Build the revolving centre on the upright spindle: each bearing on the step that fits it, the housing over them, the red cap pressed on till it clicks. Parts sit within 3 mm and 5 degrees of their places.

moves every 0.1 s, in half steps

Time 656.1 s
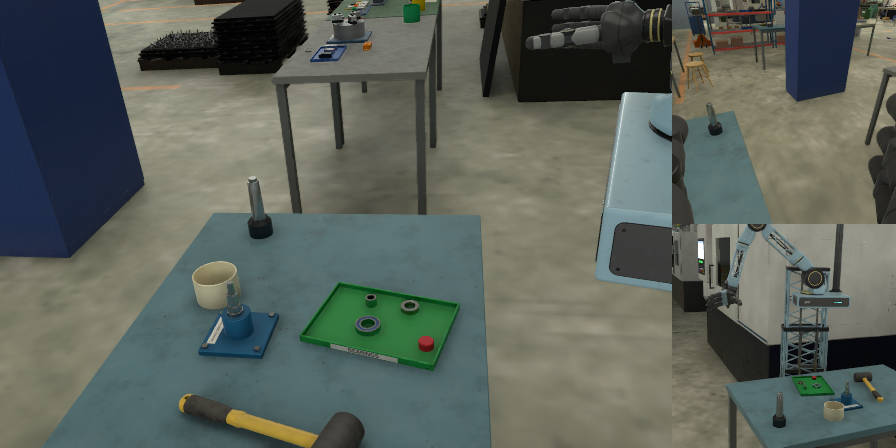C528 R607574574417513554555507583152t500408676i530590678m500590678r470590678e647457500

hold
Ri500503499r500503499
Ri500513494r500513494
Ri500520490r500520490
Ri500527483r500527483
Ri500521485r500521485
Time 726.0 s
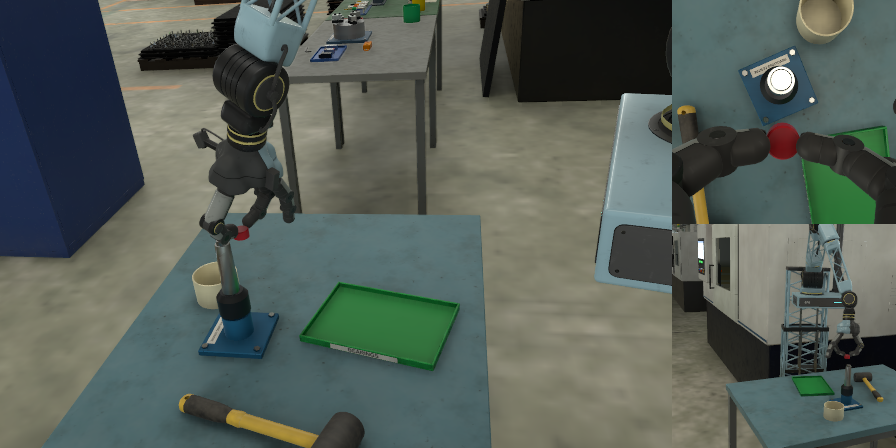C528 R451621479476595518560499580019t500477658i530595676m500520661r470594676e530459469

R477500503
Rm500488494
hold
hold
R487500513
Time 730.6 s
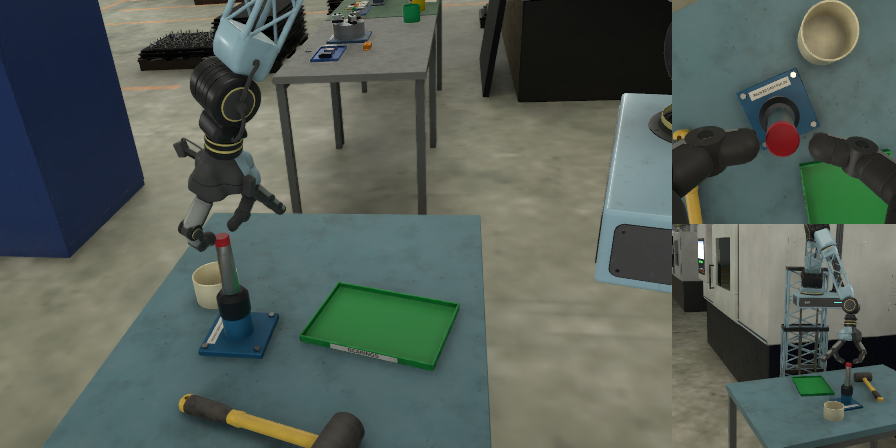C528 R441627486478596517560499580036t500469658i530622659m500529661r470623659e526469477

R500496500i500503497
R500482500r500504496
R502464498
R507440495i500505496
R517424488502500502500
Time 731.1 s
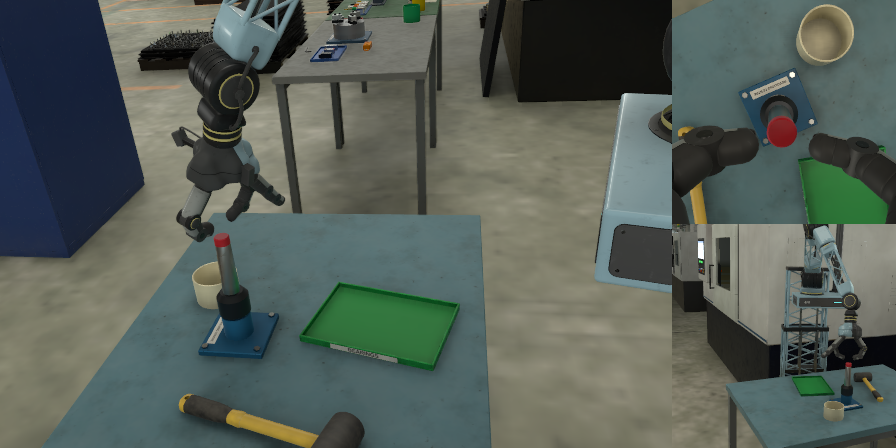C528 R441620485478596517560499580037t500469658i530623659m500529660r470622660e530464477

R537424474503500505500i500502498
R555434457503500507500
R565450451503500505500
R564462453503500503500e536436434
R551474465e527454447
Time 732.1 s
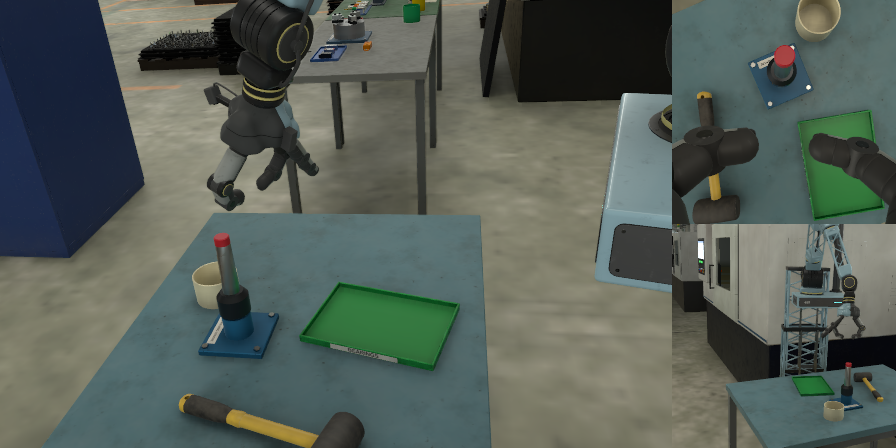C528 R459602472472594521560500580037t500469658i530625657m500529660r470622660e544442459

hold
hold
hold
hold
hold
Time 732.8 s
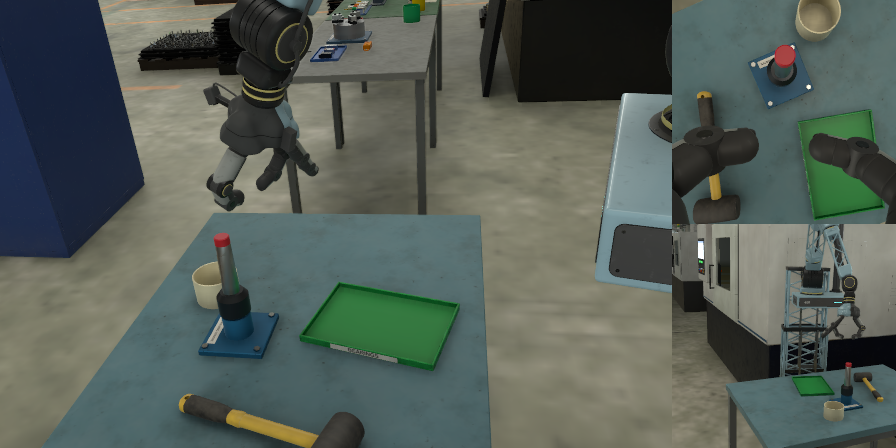C528 R459602472473594521560500580037t500469658i530625657m500529660r470622660e544442459

done
